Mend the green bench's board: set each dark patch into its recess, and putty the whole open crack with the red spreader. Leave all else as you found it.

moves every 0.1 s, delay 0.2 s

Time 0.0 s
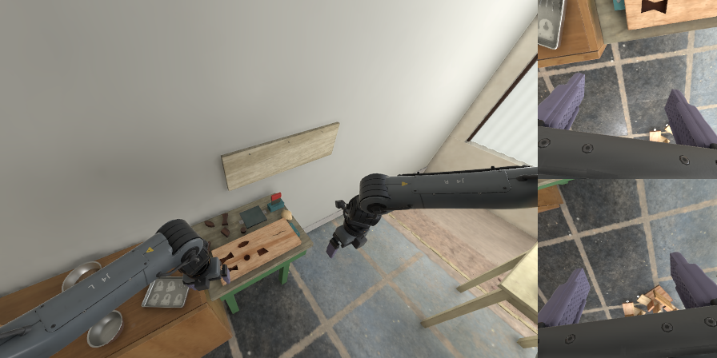C543 R562659331498600502590501544094e615548297 L452670307504600505598496517094e412576245 E472543

hold
B500500503
B501499509
B503497518
B504495528
B505494537
B505494545
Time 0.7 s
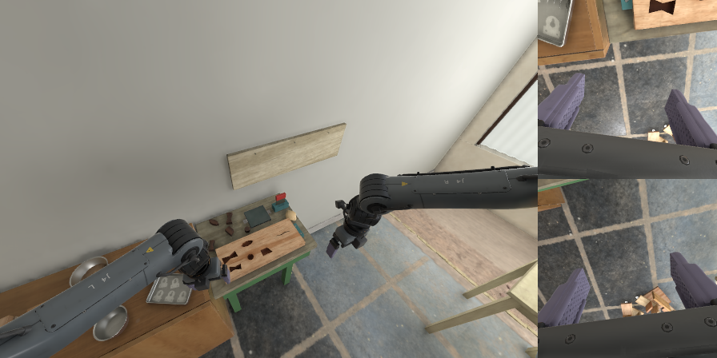C543 R560659332498600502589501545094e615548297 L451670306503600505598496518094e412576245 E472543

B506493552
B508491559
B509490564
B509490569
B510490573
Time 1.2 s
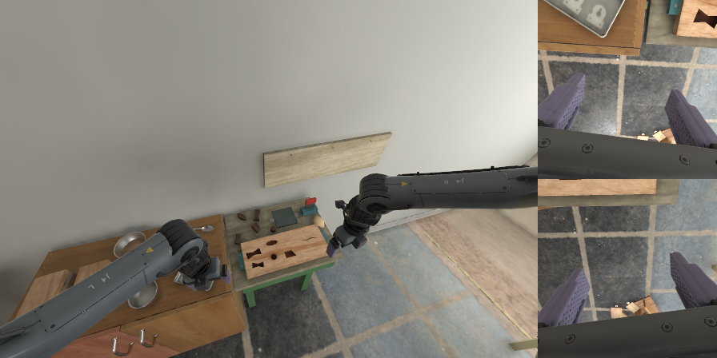C544 R562660332498600502589501546094e618548296 L453670304503600505598496520094e416576244 E472543

B510489576
B510488578
B511489579
B511489579
B510489577
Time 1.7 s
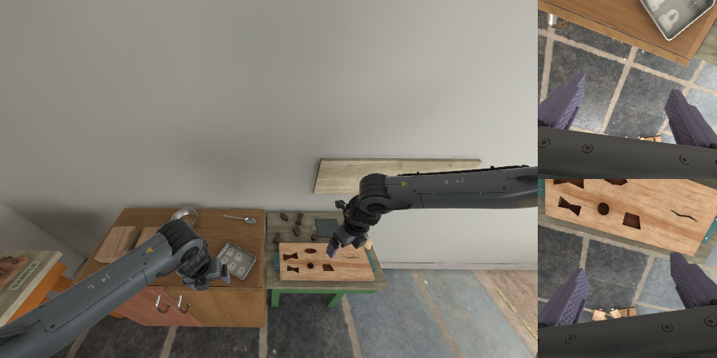C543 R558658333498600502589501545094e614546296 L449668307504600505598495518094e411575248 E472543

B510489574
B509490571
B509490566
B508491560
B507492554
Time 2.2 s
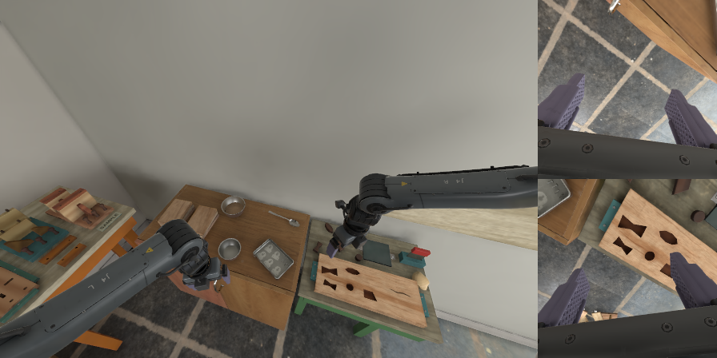C543 R560658335498600502588501547094e616547299 L451669306503600505598496520094e414575245 E472543

B506493547
B505494539
B504496531
B503497522
B501498513
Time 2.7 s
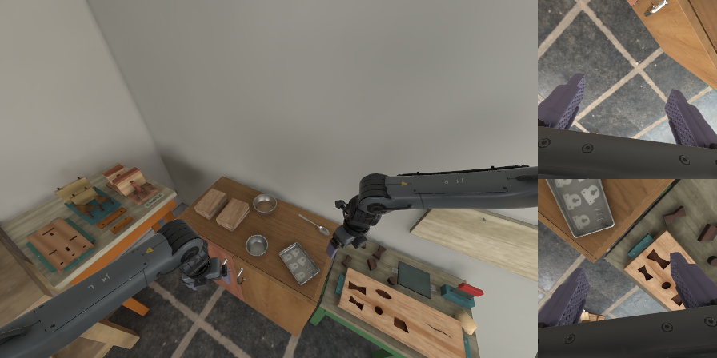C542 R561656333498600502589501545094e616544298 L451666307504600505598496518094e413573246 E472543

hold
hold
hold
hold
E496501
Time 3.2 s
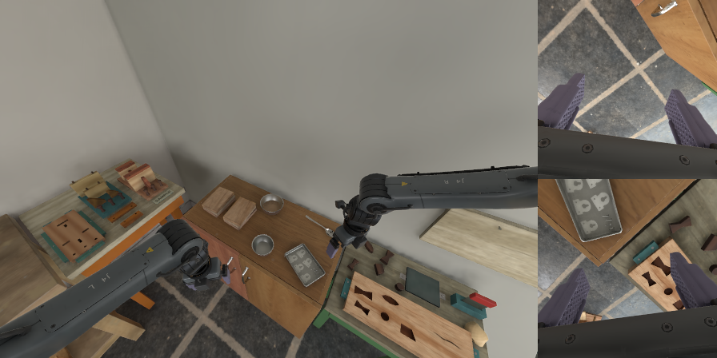C543 R565659330498600502590501544094e618547296 L455670305504600505598496517094e415576244 E472543

E477505
E446512
E413519
E389524
E380526
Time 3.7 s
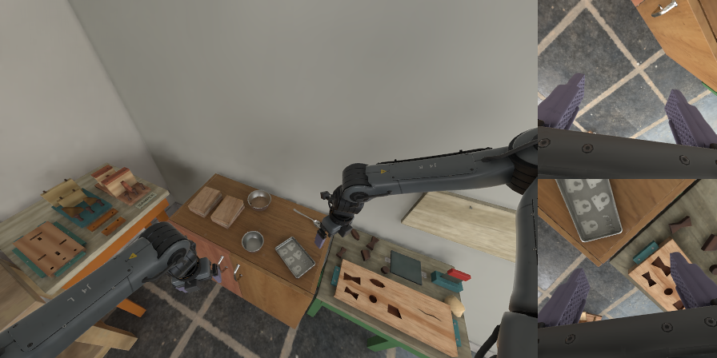C543 R553655338498600502586501552094e609544309 L446666304503600505597496526094e412572239 E464545

E389525
E413519
E448512
hold
hold
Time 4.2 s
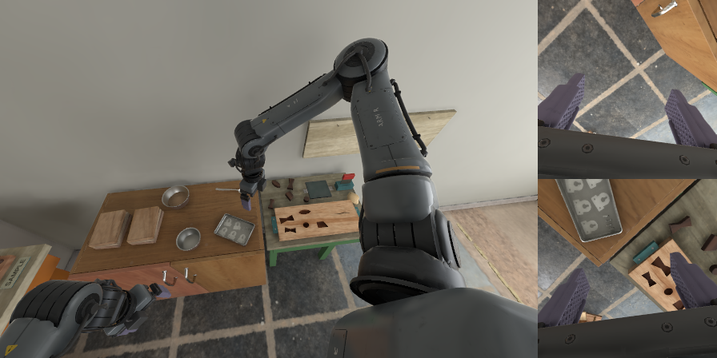C552 R487652349497600500543501590094e550540356 L417662262500600506566496575094e424569189 E431552

hold
hold
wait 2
R507501505502500500500
R516501513504500501500
R528501523507500501500
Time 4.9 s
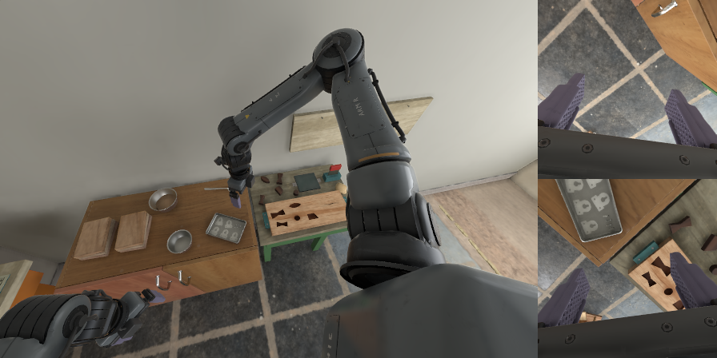C553 R476654348497600500536501593094e538543360 L412665255499600506560496580094e425571183 E428553

R537502531510501501500
R534503528510501502500e549531505
R527503520508500501500e537521501
R523502517507499500500e519491495
R523501519507500501500e509470491
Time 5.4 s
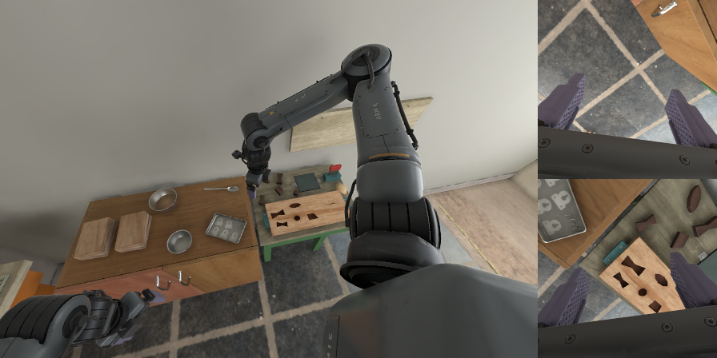C553 R491655361495599514537489592094e558552362 L413665255499600506560495580094e425571183 E428553

R531501526508500501500e509462487
R541502533511500501500e512461484
R546502536512501502500
R546502536512501502500
R538502529510500502500
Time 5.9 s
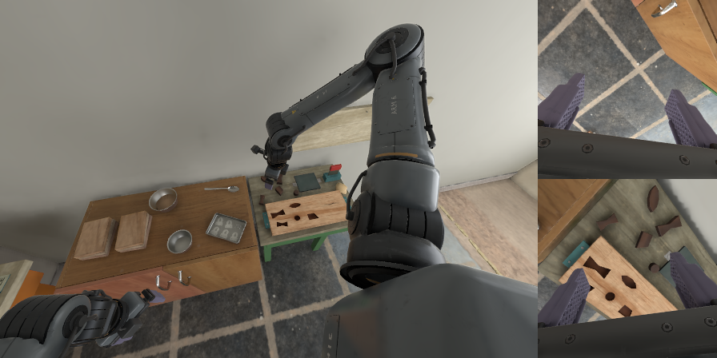C553 R507656373493595529537475590094e566538356 L412665255499600506560496580094e426571183 E428553

R526501519507500501500
R513500510504500500500
R504500504
R501501500
hold
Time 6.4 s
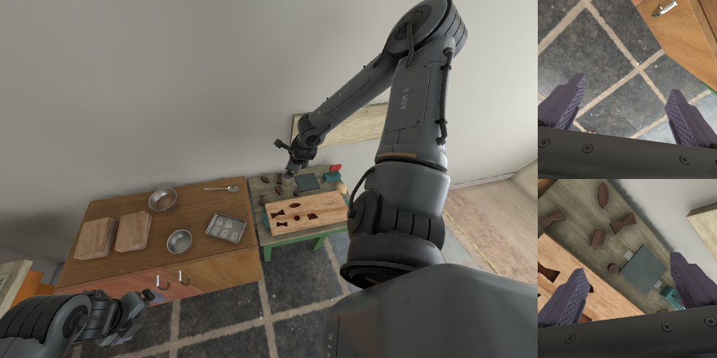C553 R525657387491589544538462584094e571530351 L412665255499600506560496580094e425571183 E428553

hold
R500500500
R500501500 L500501500
R500506500e500505500 L500506500e500506500
R500514500e500513499 L500514500e500514500
R500519500e500519499 L501519500e500520500
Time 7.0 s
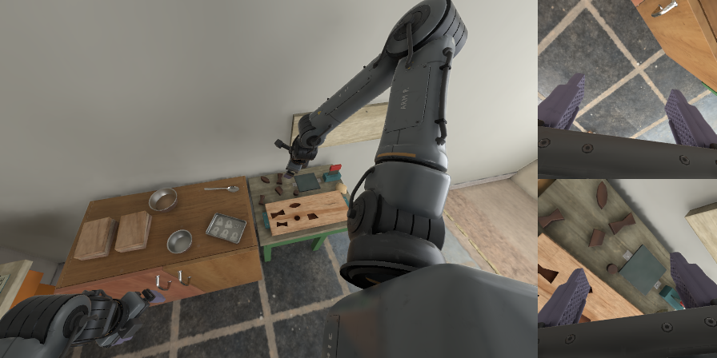C553 R525657387491589544538462584094e571530351 L412665255499600506560496580094e425571183 E428553

R500519500e500519499 L500519500e500520500
R500514500e500514500 L500515500e500515500
R500507500e501507500 L500507500
hold
hold
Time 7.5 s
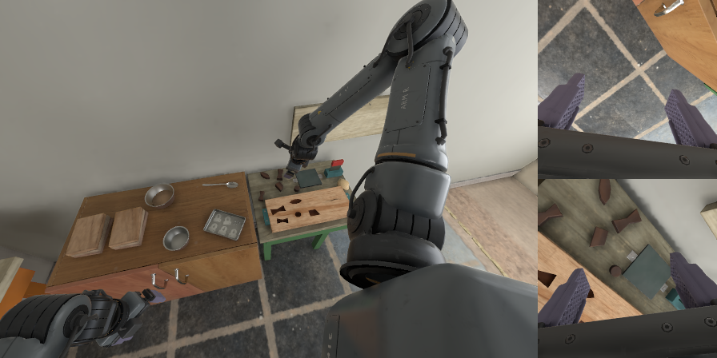C552 R524657391491589544537462585094e570529356 L413665259499600506560496580094e426571187 E428553

hold
hold
R498506504498499500488
R496513510496498498500
R494524519492496496500
R491534527489493495500
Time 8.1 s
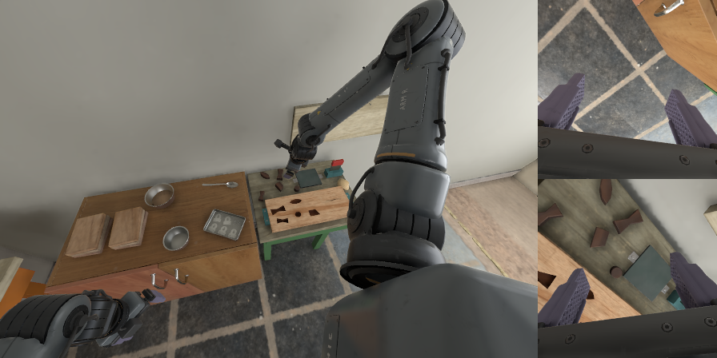C552 R523658393491590542536463586094e570530356 L413664259499600506560496580094e426571187 E428553

R489540531487492494500
R489540532487492494500
R491535528488493495500
R493529525491495496500
R495524522493496496500
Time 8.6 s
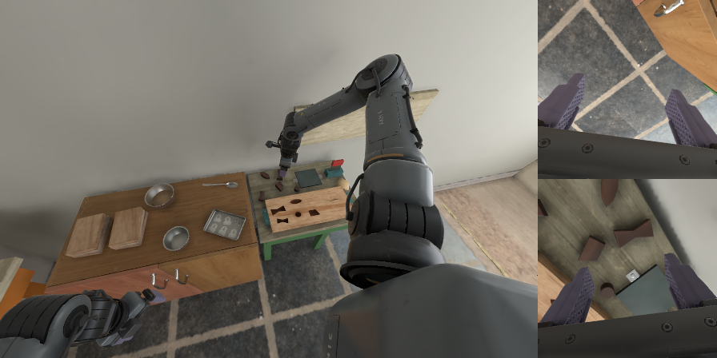C552 R518678408496598520521481596082e567554366 L413664259499600506560496580094e426571187 E428553

R497520515494496497500
R497514508495497498500
R498506505
hold
hold
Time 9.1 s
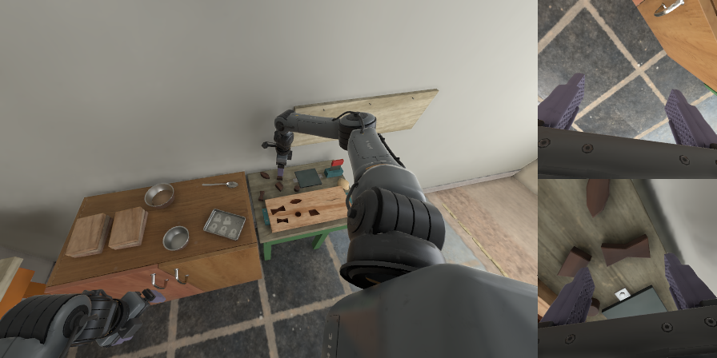C552 R516689416500600506513494599082e564589365 L413664259499600506560496580094e426571187 E428553

hold
R499504501
R499509502
R499516502500499499500
R499521503
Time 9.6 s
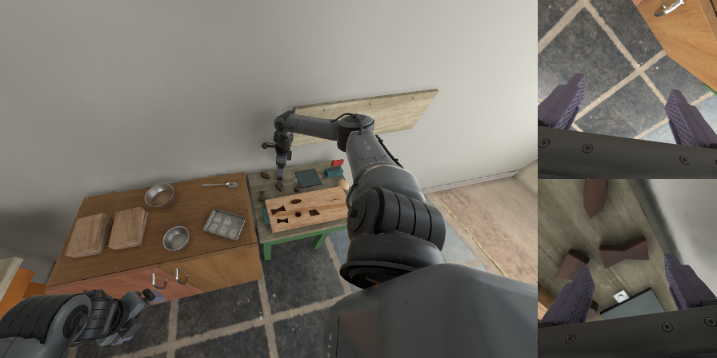C552 R516690417501600507513493599082e563590365 L413664259499600506560496580094e426571187 E428553

R499521502
R500517501
R500512501
R500507501
hold
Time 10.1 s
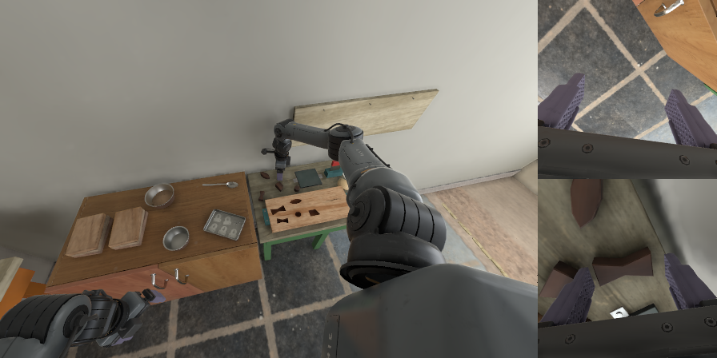C552 R516700418502600507513493599082e558598363 L413664259499600506560496580094e426571187 E428553

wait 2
R500500500500500500460
R500500500500500500460
R500500500500500500460
hold
R500500500500500500460
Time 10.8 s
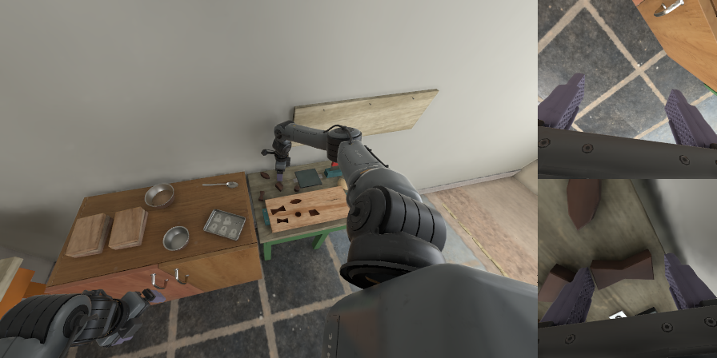C552 R516702418502600507512493599082e557600363 L413664259499600506560496580094e426571187 E428553

R500500500500500500460
R500500500500500500490
R500500500500500500490
R500497500500500500490
R500492500
R500483499
R501471497500500501500
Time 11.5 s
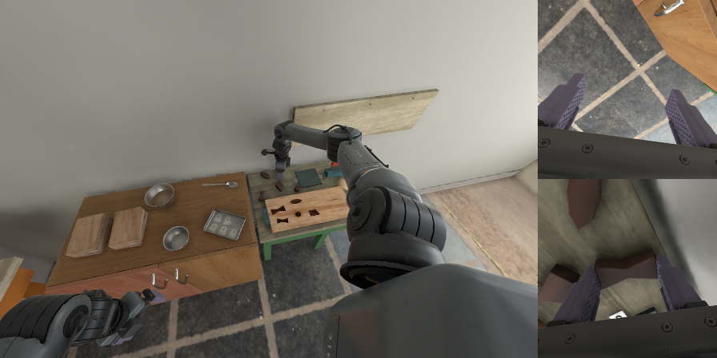C552 R515701418501600507512493599065e557599363 L413664259499600506560496580094e426571187 E428553

R501468488500506501500
R499475471500515500500
R496486455499523500500
R495495446499529500500
R495499443499532500500
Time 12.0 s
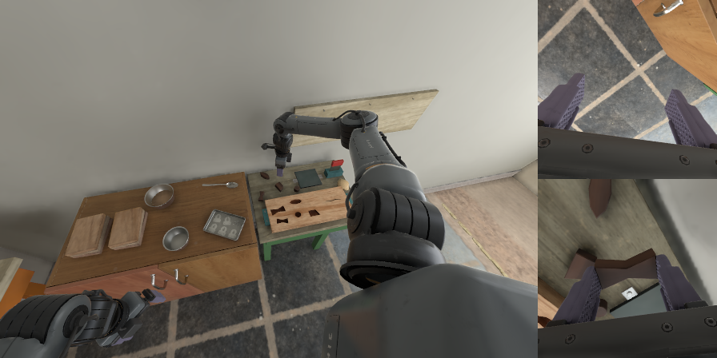C552 R515688411502600508523492597065e566585366 L413664259499600506560495580094e426571187 E428553

R495500442499532500500
R495501443499532500500
R495501443499532500500
R495503447500530500500
R496508455500526500500
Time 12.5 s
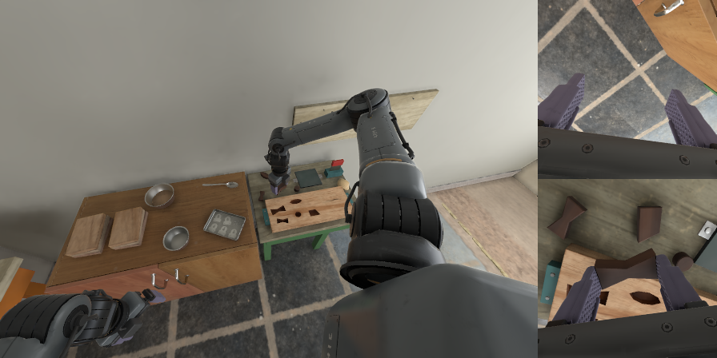C552 R513687380505600505573493568065e567573367 L413664259499600506560496580094e426571187 E428553

R497510469499518500500
R499510486500508500500
R499507498500502500500
R500503501
hold
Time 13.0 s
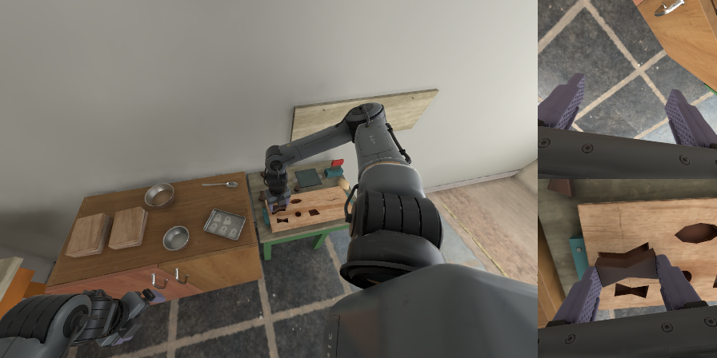C552 R511691360507600502594493534065e568583366 L413664259499600506560496580094e426571187 E428553

hold
hold
R500502500499500501500
R499506500498499504500
R499508501498499504500
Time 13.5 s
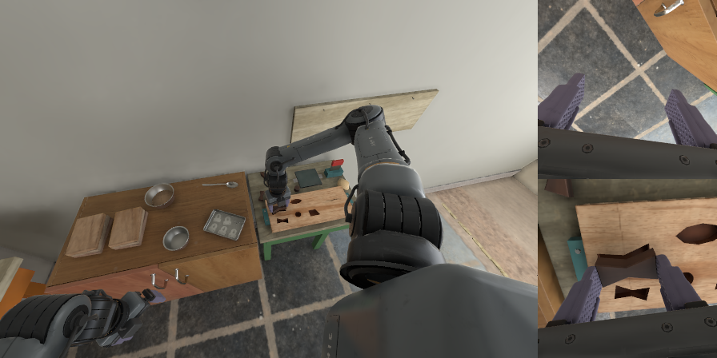C552 R511691360506600502594493534065e568584365 L413664259499600506560496580094e426571187 E428553

R500509501 L500500500
R500509500500500501500
R500509500
R500509500
R500510500
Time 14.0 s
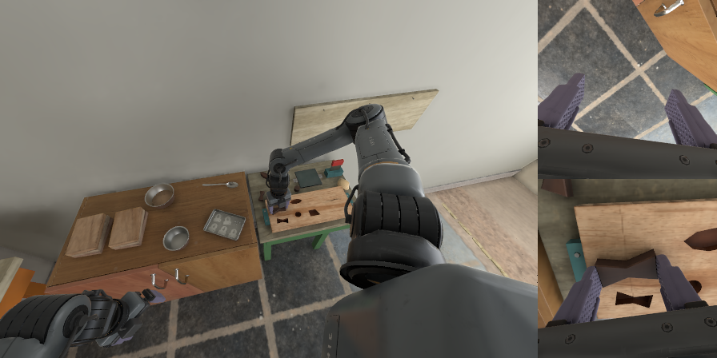C552 R511696360502600499594498535065e569583365 L413664259499600506560496580094e426571187 E428553

R500510500
R500509500
R500511500
hold
R500508500
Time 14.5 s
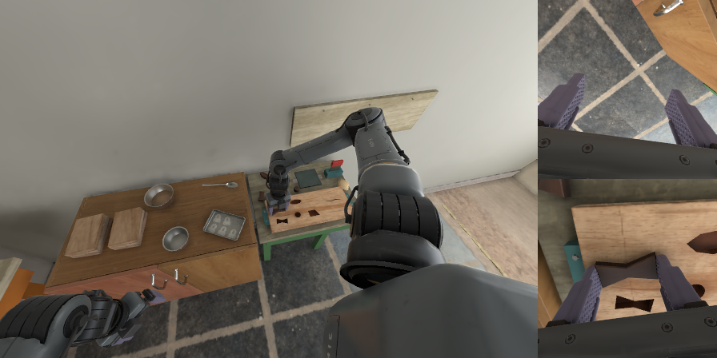C552 R510697360502600499594499535065e569585365 L413665259499600506560495580094e426571187 E428553

R500504500
R500502500
hold
hold
hold
R500500500500500500510
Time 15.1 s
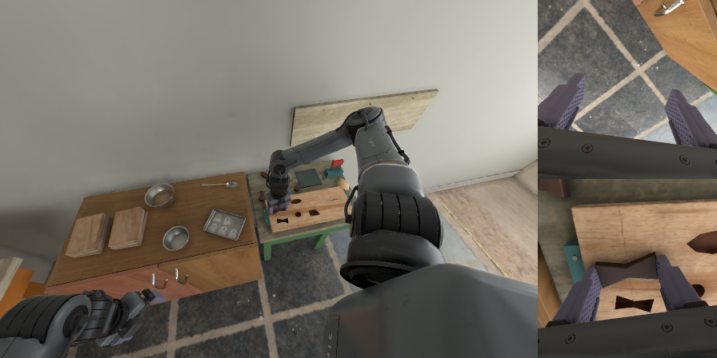C552 R511697360502600499594499535065e569585365 L413664259499600506560496580094e426571187 E428553

R500500500500500500508
hold
hold
hold
hold
R500499500
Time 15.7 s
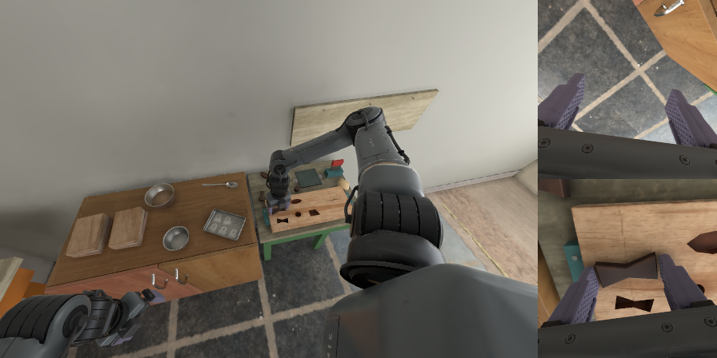C552 R511697360502600499594499535073e569585365 L413664259499600506560496580094e426571187 E428553

R499496500501500501500
R499492500501500502500
R499494500
hold
hold
hold
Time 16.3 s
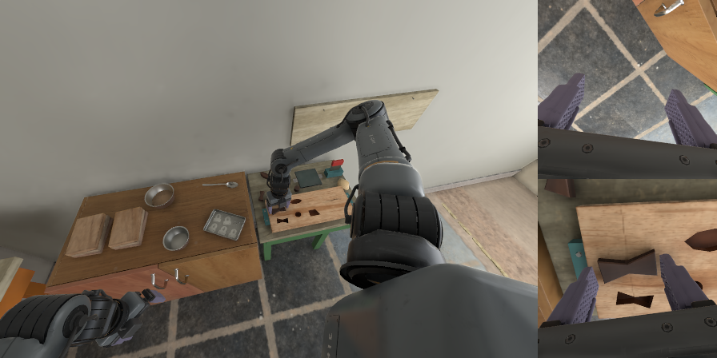C552 R510695360500600500594500535073e569581366 L413664259499600506560496580094e426571187 E428553

R500498500500500500460
R500497500500500500460
R500498500500500500460
R500499500
R500501500
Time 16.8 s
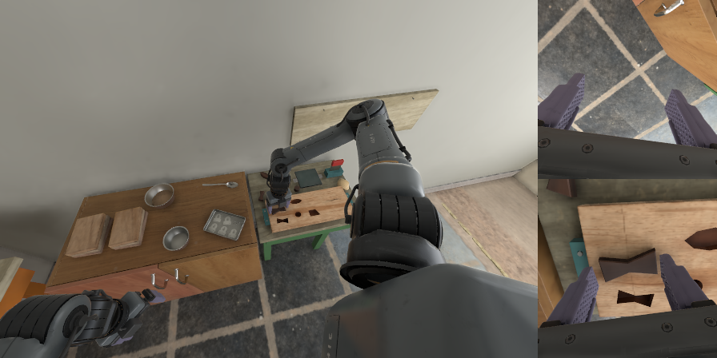C552 R510694360500600500594500535073e569580366 L413664259499600506560496580094e426571187 E428553

R500504500500500500460
R500508500500500500460
R500511500500500500466
R500510500
R500510500
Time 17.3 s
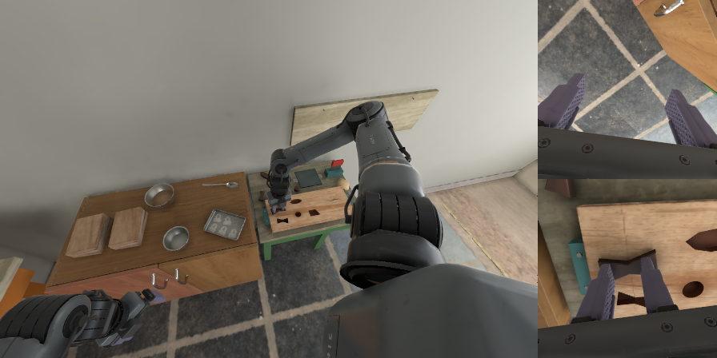C552 R510696360500600500594500535033e569582365 L413664259499600506560496580094e426571187 E428553

R501512499
R503514499
R503515498
hold
hold
